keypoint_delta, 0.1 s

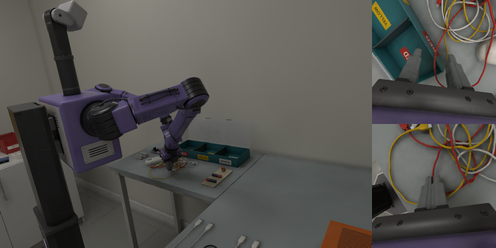R -148 538 1185, -23 89 39, 87 0 50, 2. L -111 480 1389, 30 94 -14, -95 28 -15, 46. Base. Camera 573, -3 26 96, 99 12 0

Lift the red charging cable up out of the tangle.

R501500500503500502495500498 L528508468440485464447512443 B500500500
